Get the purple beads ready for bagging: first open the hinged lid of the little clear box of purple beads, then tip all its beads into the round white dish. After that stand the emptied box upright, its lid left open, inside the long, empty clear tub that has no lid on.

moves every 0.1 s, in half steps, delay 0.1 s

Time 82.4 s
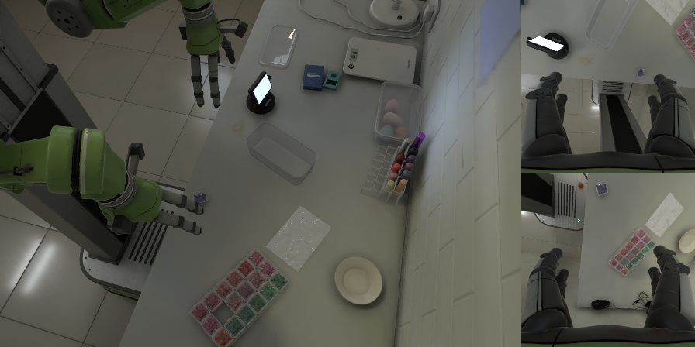C561 R450660316511599510599490494126t518426647i518574647m482574647r482426647e376629332 L471660402509599487483489402126t518574647i518426647m482426647r482574647e399631428

hold
Rt500508503i500496502m500496502r500504502
Rt500537510i500481507m500481507r500519507
Rt500569507i500458510m500458510r500542510
Rt500591489i500447508m500447508r500553508
Rt500579476i500451502m500451502r500549502
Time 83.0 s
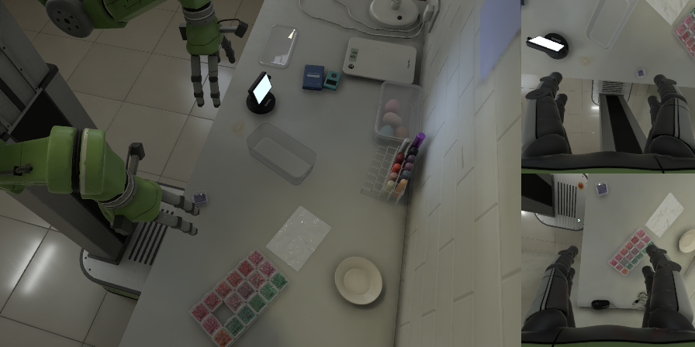C561 R450660316511599510599490494057t518476657i518549655m482549655r482451655e376629332 L472660402509599487482489402126t518574647i518426647m482426647r482574647e399631428

Rt500546478i500469499m500469499r500531499
Ri500491499m500489499r500511499
Rt499515489i500482498m500498499r500502499
Rt495505495i500472489m500495492r500505492
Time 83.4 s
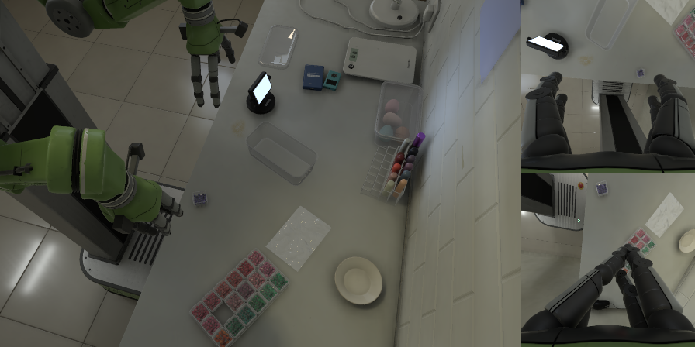C561 R450660316511599510599490494000t518523644i518532658m482512656r482488656e376629332 L472660402509599487482489402126t518574647i518426647m482426647r482574647e399631428

Rt488490500i500475473m500492475r500508475
Rt484479501i500480457m500499458r500501458
Rt487479501i500487459m500503463r500497463
Rt494487501i500496473m500505474r500495474
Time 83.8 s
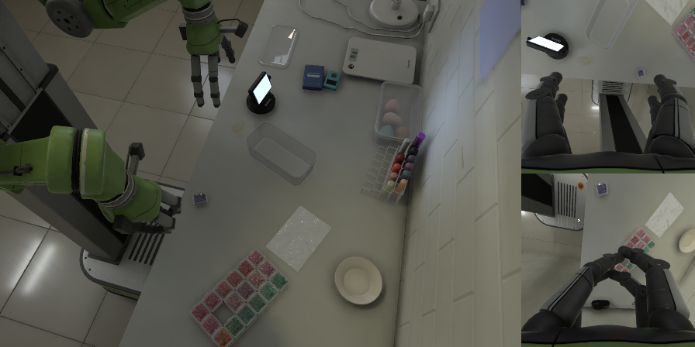C561 R450660316511599510599490494000t504508645i518510629m482506626r482494626e376629332 L472660402509599487482489402126t518574647i518426647m482426647r482574647e399631428

Rt497494500i500504489m500502491r500498491
Ri500502495m500503497r500497497
Rt499500500m500502498r500498498
R500504500t500499501m500501498r500499498 L500504500
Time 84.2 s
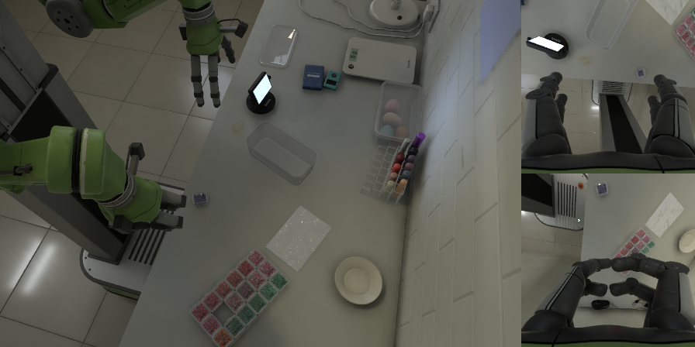C561 R450660316511599510599490494000t500498646i518512610m482510610r482490610e376629332 L472660402509599487482489402126t518574647i518426647m482426647r482574647e399631428

R500514500t500501501i500500499e500514500 L500514500e500514500
R498526501i500499499e500528500 L498526501e500528500
R498538501t501503500e500540500 L498540501e498540501
R500548500t500501500e498548501 L498550501e498548501
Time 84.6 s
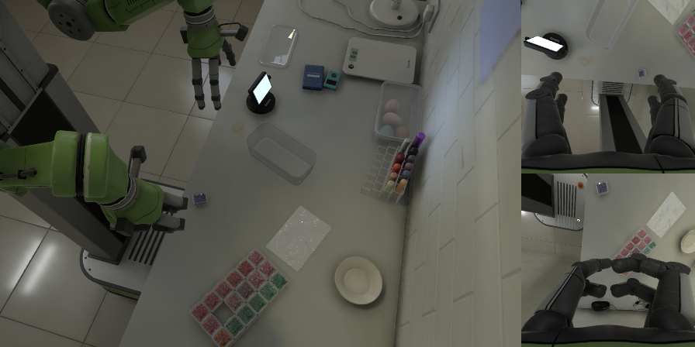C561 R450664316511599510599490494000t500499646i518512609m482511608r482489608e376635332 L472664402509599487482489402126t518574647i518426647m482426647r482574647e399636428

R500552500e500550500 L500552500e498550501
R498550501e500550500 L500548500e500548500
R498548501e498548501 L497546499e500548500
R499546498e500546500 L497544499e500546500
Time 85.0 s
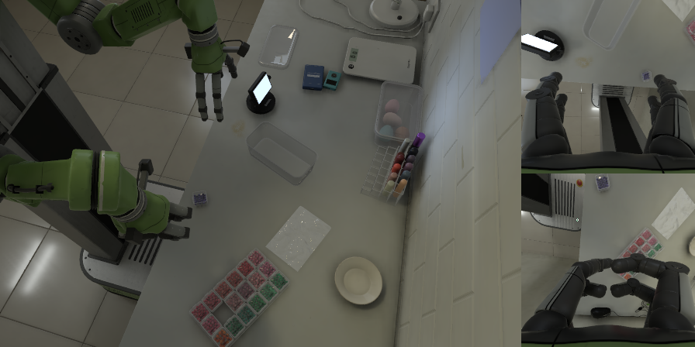C561 R450675316511599510599490494000t500500646i518512609m482511608r482489608e376645332 L472675402509599487482489402126t518574647i518426647m482426647r482574647e399647428

R499546498e500546500 L500546500e500546500
R498542501e500544500 L500544500e500544500
R498542501e500542500 L498542501e500544500
R500540500e500542500 L498540501e500542500
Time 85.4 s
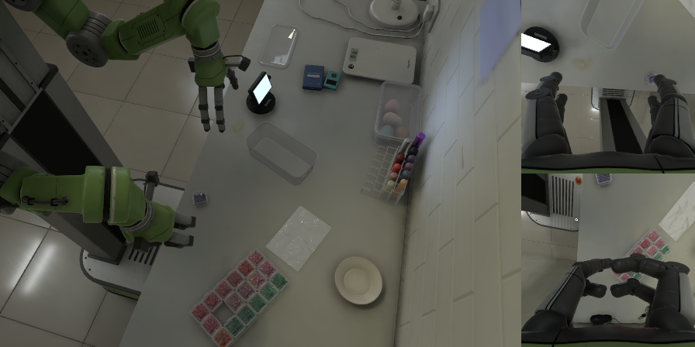C561 R450685316511599510599490494000t500500646i518512609m482511608r482489608e376655332 L472685402509599487482489402126t518574647i518426647m482426647r482574647e399656428

R500542500e500542500 L500540500e500542500
R498540501e500542500 L500540500e500540500
R498534501e500536500 L500536500e500536500
R500524500e503528501 L498524501e503530501
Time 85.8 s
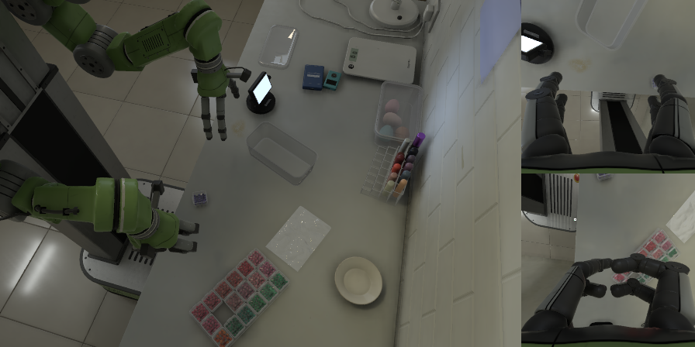C561 R449694316511599510599490494000t500500646i518512609m482511608r482489608e376664332 L472694402509599487482489402126t518574647i518426647m482426647r482574647e399665428

Re503514501 L498510501e503516501
Le500502500
hold
hold
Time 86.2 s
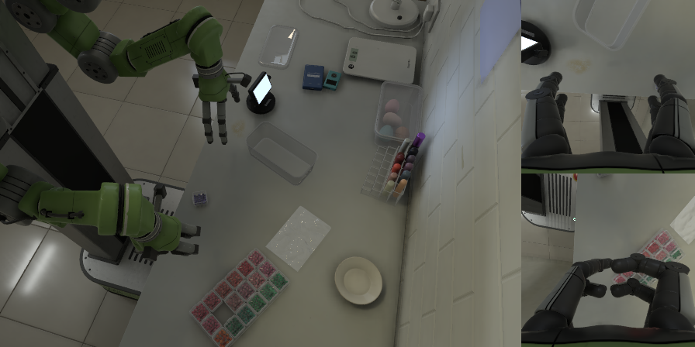C561 R450696316511599510599490494000t500500646i518512609m482511608r482489608e376665332 L472696402509599487483489402126t518574647i518426647m482426647r482574647e399667428

hold
R500508512494488499500 L498500487498482504500t500497500i500503500m500503500r500497500
R501518523489476498500 L500502474494460509500t500492500i500509500m500509500r500491500
R500524533487468494500 L500504464494444513500t500488500i500512500m500512500r500488500
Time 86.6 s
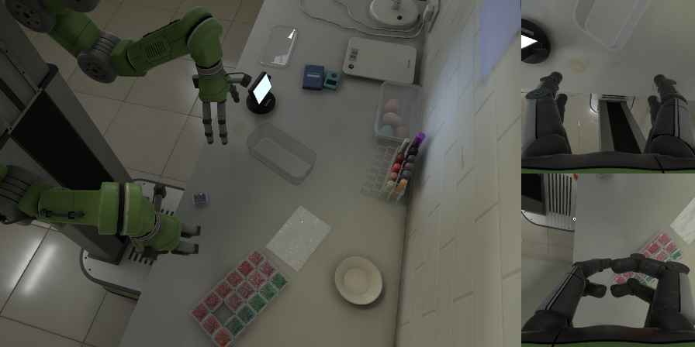C561 R450697318511599508599489500000t500500646i518512609m482511608r482489608e375667332 L471696400508599487492488401126t518572647i518428647m482428647r482572647e401668428

R501528538486464493500 L497506459494438516500t500489500i500511500m500511500r500489500e522500497
R497528540485464491500e486516497 L496506457494434516500t500492500i500511500m500511500r500489500e518498498
R497528540486466490500e482506495 L495506460494432516500t500494500i500511500m500511500r500489500e517498496
R496528541487468487500 L495504463495432515500t500495500i500511500m500511500r500489500
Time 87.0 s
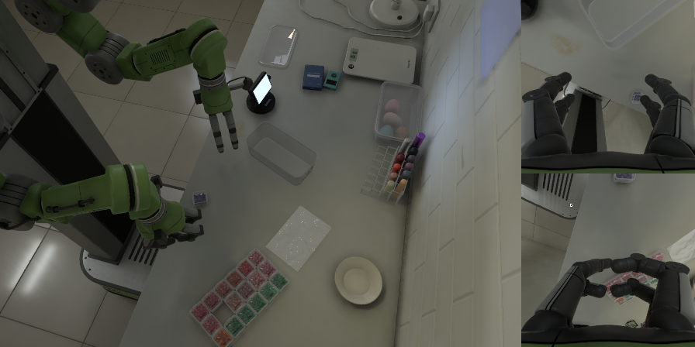C561 R450703325514599500595486527000t500500646i518511609m482511608r482489608e370671330 L471697391503599486538486409101t518559647i518442647m482442647r482558647e405667427

R494528542488468486500 L491504465497432517500t500495500i500511500m500511500r500489500e514494496
R493526540488470486500 L490504466498434518500t500493500i500511500m500511500r500489500
R491526542491474487500e479508485 L490504466498434518500t500492500i500511500m500511500r500489500e509492496
R488526544495476484500 L489506469499432517500t500491500i500505500m500505500r500495500
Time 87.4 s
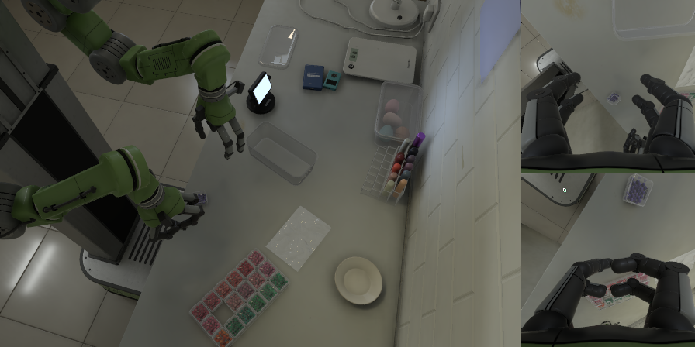C561 R449709334524597495585481549000t500500646i518511608m482511608r482489608e362675326 L469698384498599485578492439080t518552647i518456647m482456647r482544647e408666426

R483524544499478484500e472504480 L489506472501432516500t500491500i500505500m500505500r500495500e509498496
R478520547503482486500 L489504472502432518500t500491500
R472518552507484488500 L488504470502432518500t500500499i500506499m500506499r500494499
R462514556512486490500 L490506471504432517500t500489498i500521496m500521496r500479496e510496493
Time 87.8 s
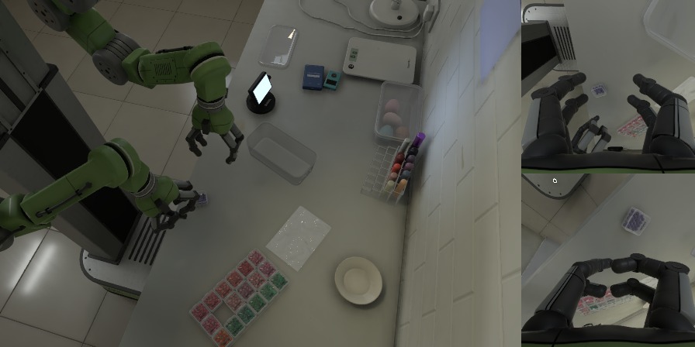C561 R446713344534594499575473561000t500500646i518511608m482511608r482489608e355676317 L467699377493598484599504484063t518541647i518461647m482461647r482539647e411667425

R454512561519488492500e478490469 L490508471506432517500t500498500i500503500m500503500r500497500e510486493
R449510562523490495500 L489508472508434516500i500495501m500495501r500505501
R447510558522492497500 L489510472508434516500
R453506549518490498500 L489510472508432516500t500501500e511498491
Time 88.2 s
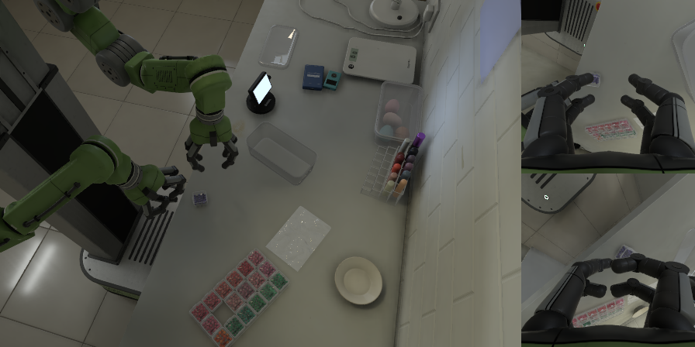C561 R437716357539591514568462563000t500500646i518511608m482511608r482489608e350674304 L464701371489598485593515533056t518538647i518466647m482466647r482534647e414667423

R465506537511486495500 L488514474511434517500e511488491
R478506524500480488500 L486514478515438519500e513490487
R488506510489476483500 L486514478518442520500e520496482
R497504502484474479500 L484514479518444520500e518492481
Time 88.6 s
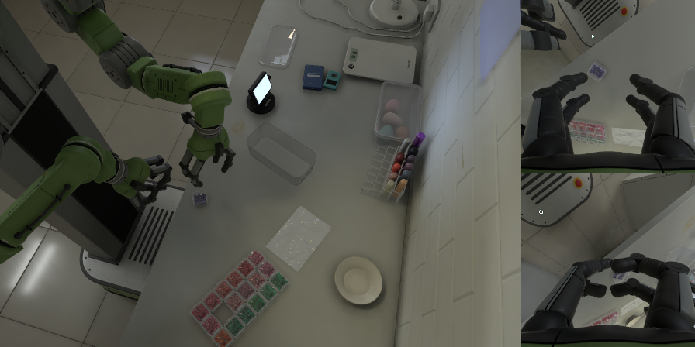C561 R430717364542588522558456569000t500500646i518511608m482511608r482489608e353672294 L461704366483598488565520573060t518538647i518462647m482462647r482538647e417665420

R501506494483474478500 L482518480518446520500e515494483
R507506488482474476500 L479520483520446520500e513496484
R511504483481474474500 L477522484520448520500e513498487
R512504478479472475500 L476522485519448518500e510498489
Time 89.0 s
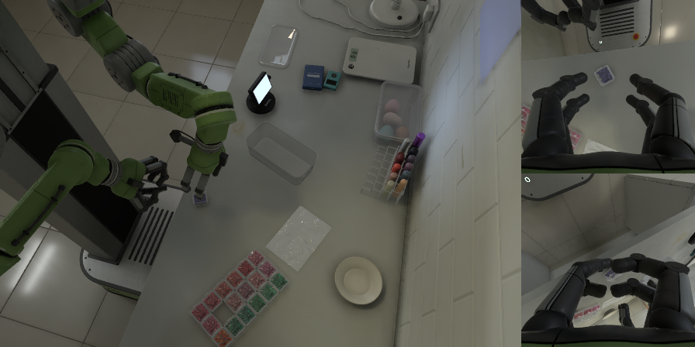C561 R432718362552583519536458583000t500500646i518511608m482511608r482489608e355669286 L457708361472596494528514595060t518538647i518462647m482462647r482538647e420664416

R515506476480474477500 L476524485518448520500e508500490
R517504475484478479500 L477522486516454518500e507504493
R515504476486482483500 L481518489513462513500e504506495
R510500486492488488500 L488510493507478507500
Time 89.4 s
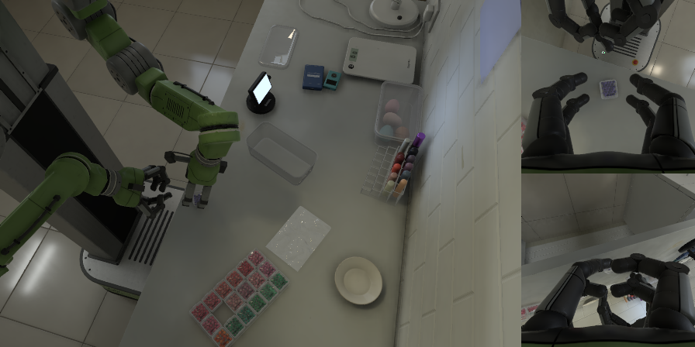C561 R435719356561577519514466593000t500500646i518511608m482511608r482489608e349666285 L452713358461592495492502600060t518538647i518462647m482462647r482538647e421664415

L496502501502492503500
R500500500 L499500503
hold
R501502502497500499500 L501502502
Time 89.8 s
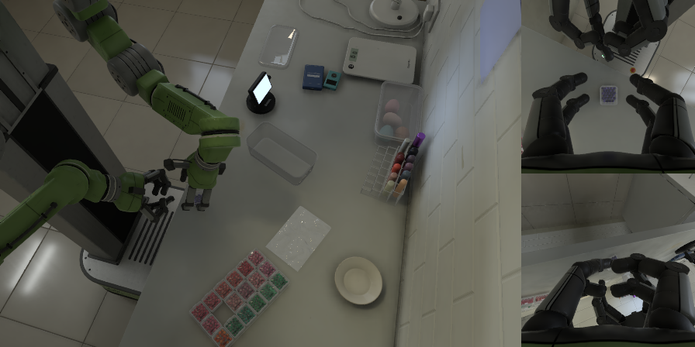C561 R436719355563575520509468594000t500500646i518511608m482511608r482489608e347665285 L451714358460591495486500599060t518538647i518462647m482462647r482538647e422665415

R509504503491498494500 L502512503499498498500
R518508505485494488500e538524492 L503526505499496498500e496508505
R524512508479492483500 L502532506
R527514509475492480500 L501530504498498501500
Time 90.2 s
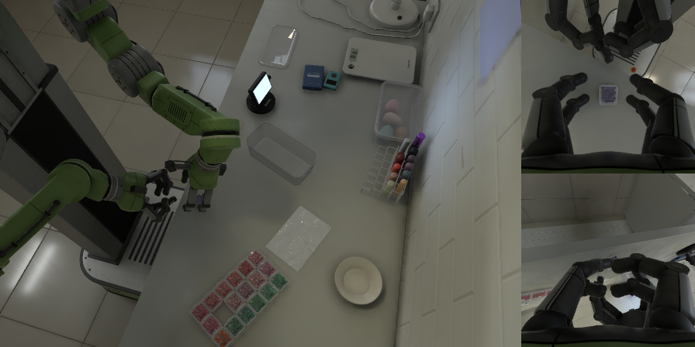C561 R439720356567572516505475597000t500500646i518511608m482511608r482489608e353669284 L451718358460592494484500599060t518538647i518462647m482462647r482538647e421666415

R527514509480494484500 L501522502
R522514507490496492500 L501516502
R512510504496498498500
Re501512504
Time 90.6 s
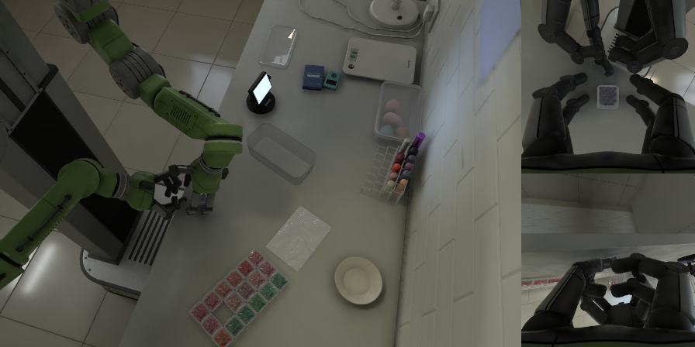C561 R444723357573568511499486599000t500500646i518511608m482511608r482489608e356673287 L452722358460591493484500599060t518538647i518462647m482462647r482538647e421668415

hold
hold
Lt500509500i500488500m500508500r500492500
Lt500518500i500483499m500508502r500492502
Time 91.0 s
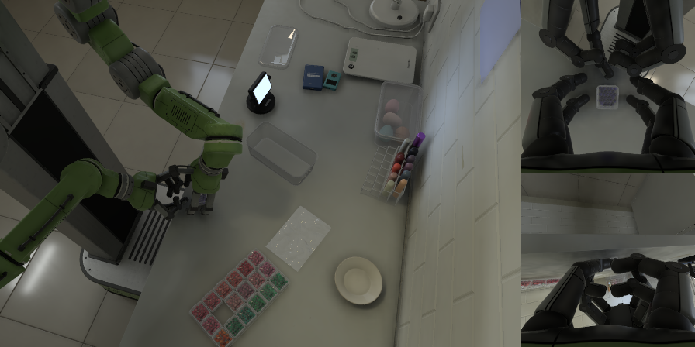C561 R444724357573568511499486599000t500500646i518511608m482511608r482489608e356673287 L452722358460591493484501599060t518538647i518462647m482462647r482538647e421668416

Lt500517500i500484499m500517497r500483497
Lt500511500i500489500m500516497r500484497
Li500494500m500516496r500484496
Lm500516495r500484495
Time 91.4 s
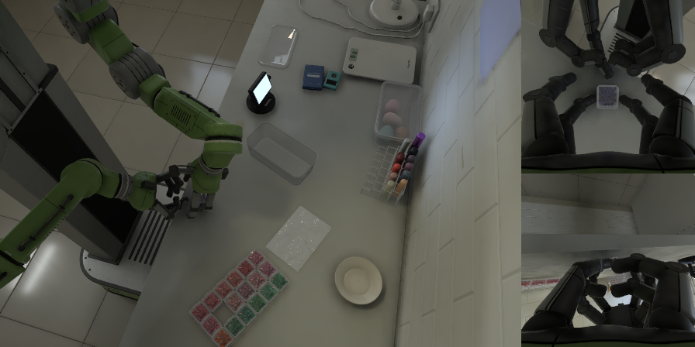C561 R444724357573568511499486599000t500500646i518511608m482511608r482489608e356673287 L452722358460591493484500599096t518557647i518444647m482477646r482523646e421668416

hold
hold
hold
R507502503 L498500501
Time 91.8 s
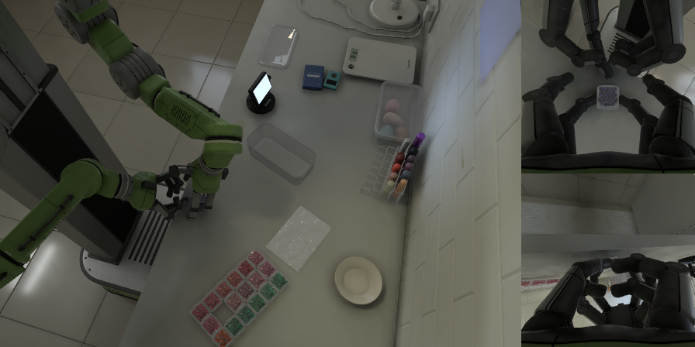C561 R444724357573568511499486599000t500500646i518511608m482511608r482489608e356673287 L452722358460591493484501599099t518557647i518443647m482478646r482523646e421668416

R512506504 L498502501
R512506504
R508504505
R505502504
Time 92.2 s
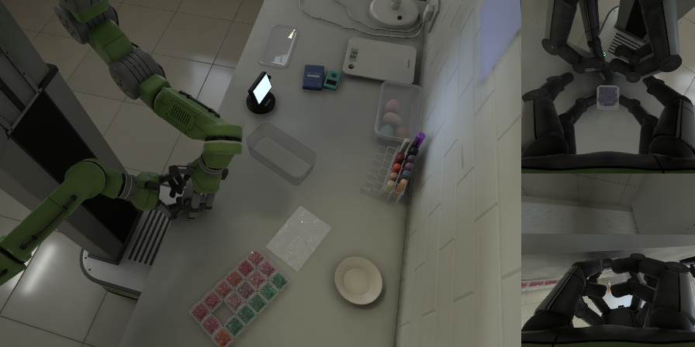C561 R446725357573568511499486599000t500500646i518511608m482511608r482489608e355675290 L452722358460591493484501599099t518557647i518443647m482478646r482523646e421669416

hold
hold
Rt500499501 L498502501
R501498502
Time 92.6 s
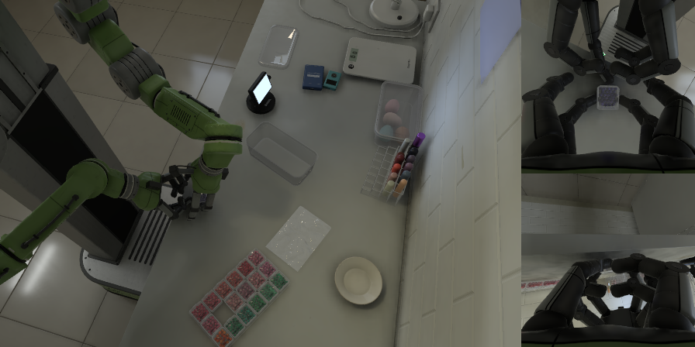C561 R447725358573568511499486599000t500501646i518511608m482511608r482489608e355675290 L452722358460591493484501599099t518557647i518443647m482478645r482523645e421669416

R501496502
R501494502
R501490502
R501488502
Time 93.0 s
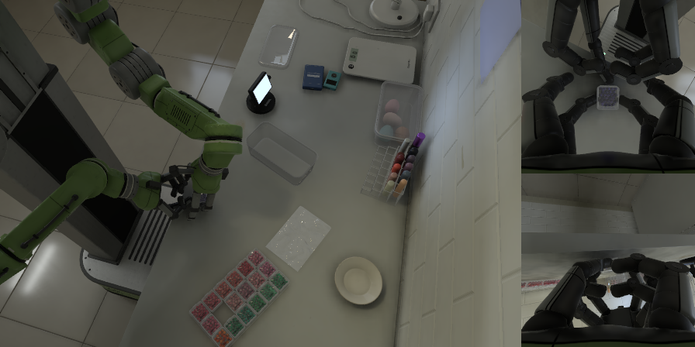C561 R447724358573568511499486599000t501500647i518511608m482511608r482489608e355675290 L452722358460591493484501599099t518557647i518443647m482478645r482523645e421669416

R501486502
R502486503
R502488503
R502488503
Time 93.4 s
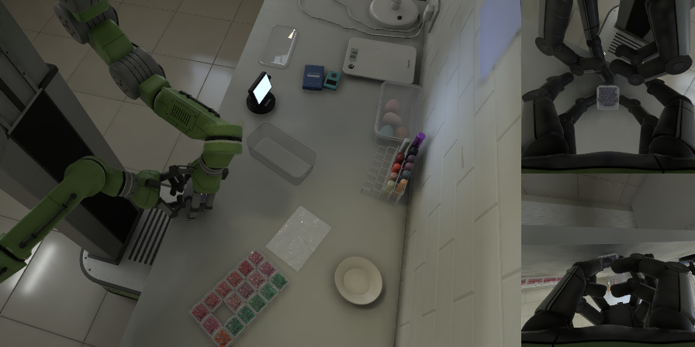C561 R447722358573568511499486599000t501499648i518511608m482511608r482489608e355675290 L452722358460591493484501599099t518557647i518443647m482478645r482523645e421669416

hold
R500498500
hold
hold
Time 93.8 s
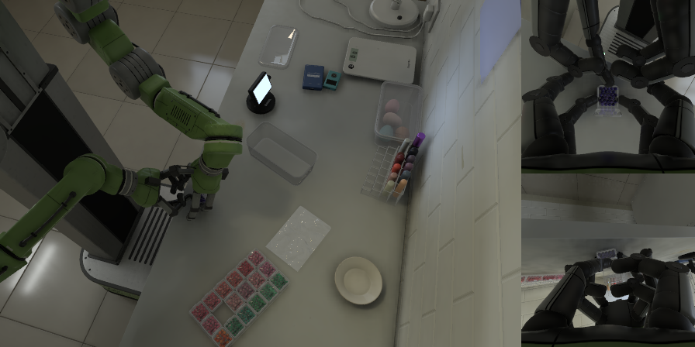C561 R447721358573568511499486599000t500499647i518511608m482511608r482489608e354675291 L452722358460591493484501599099t518557647i518443647m482478645r482523645e421669416

hold
hold
hold
R478496500496490501500 L495492503
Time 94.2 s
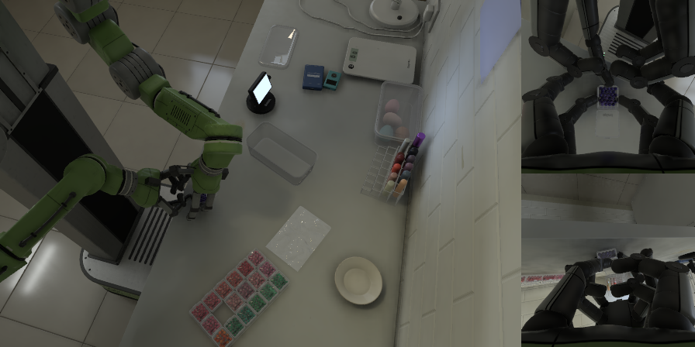C561 R447721358573568511499486599000t500499647i518511608m482511608r482489608e354674291 L452722358460591493484501599099t518557647i518443647m482478645r482523645e421669416

R458494498491476501500 L492482505
R451492494487466502500 L493474504500502500500
R457490490485464503500 L502470499
R479488483486470504500 L524466482497508499500
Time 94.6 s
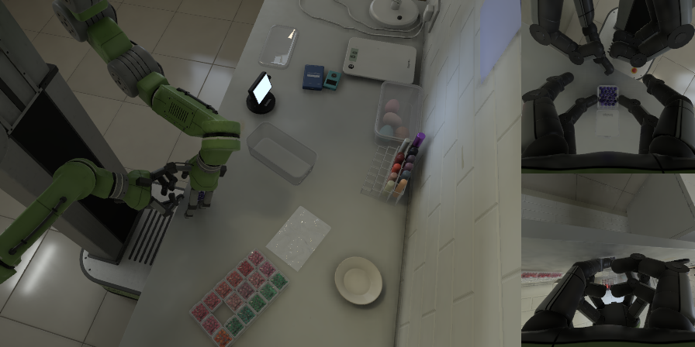C561 R439719357569570519481493598000t500499647i518511608m482511608r482489608e351667282 L451719359460591493484501599099t518557647i518443647m482478645r482523645e420666416

R501486480486480504500 L549466466493514497500
R518484481489492502500 L568470454490518495500
R526486481492500503500 L574476449486518493500
R529486479493506504500 L580480448485520491500
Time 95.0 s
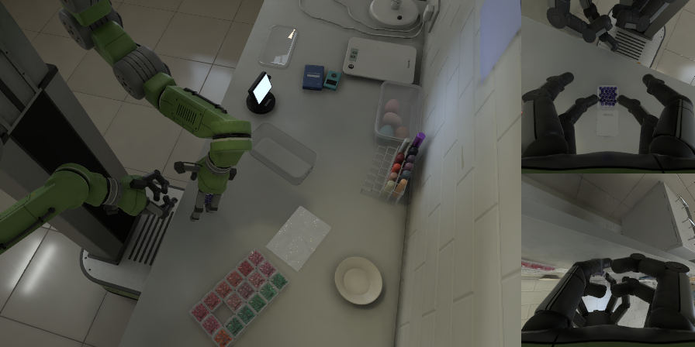C561 R440717353565573520470501595000t500499647i518511608m482511608r482489608e337666296 L462712351461592492495506600099t518557647i518443647m482478645r482523645e431661406

R531488478493508504500 L583484448485524488500
R531486475495508503500 L589488446484532487500
R533484474496510505500 L598492445484540482500
R535482470497512509500 L604496447486548475500e567462442
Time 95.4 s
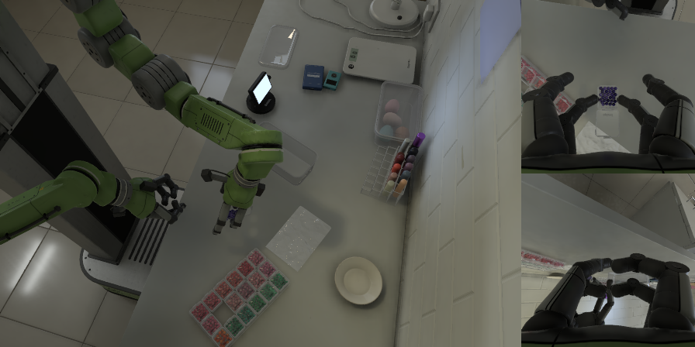C561 R446714347564576513475504597000t500499647i518511608m482511608r482489608e336670310 L480709339466593490516516597099t518557647i518443647m482478645r482523645e446657394

R535482465499512510500 L606498447489550472500
R534480464501512509500 L608496446491544468500
R531480463501512509500 L606496447491534465500
R531478463502514506500 L606492447491526465500
